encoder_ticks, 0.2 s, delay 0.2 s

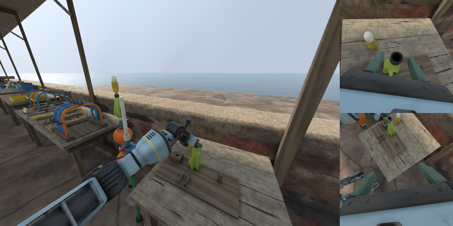R joints 13 134 33 90 -30 67 -42, 524 -291 492, 36 46 -81, 86 -50 10, 110. L joints 94 16 -44 61 -130 58 -1, 786 130 190, 66 -37 -66, -48 -88 0, 62. Torso joints 380. Base. Head 24 20. Camera 209 38 583, 86 38 -34, 41 -91 0
2193,3573,2425,3070,1709,2813,1573,110,3122,2234,1543,2738,569,2712,2038,62,380,0,0,2048,2321,2275

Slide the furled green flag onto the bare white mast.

2193,3573,2425,3070,1710,2813,1573,110,3126,2218,1540,2700,569,2691,2022,62,380,0,0,2048,2321,2276
